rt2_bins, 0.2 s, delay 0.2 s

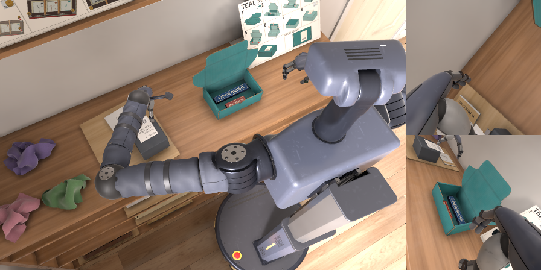R 398 -199 191, 11 14 -98, 64 75 18, 55, tips 15 11 124, 23 81 125, 6 81 126, -10 40 67, -21 39 59. L 533 363 120, -4 0 -100, -98 20 4, 96, tips 15 21 118, 22 -115 119, 4 -115 120, -12 -116 116, -28 -113 96. Base. Camera -151 394 1171, 41 -15 -90, -37 -93 -1

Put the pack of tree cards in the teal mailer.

0 128 128 128 128 128 128 109 128 128 128 128 128 128 128 128 128 128 128 128 128 128 128 141 154 127 128 129 156 0 128 128 128 128 128 128 128 128 128 128 128 128 128 128 128 128 128 128
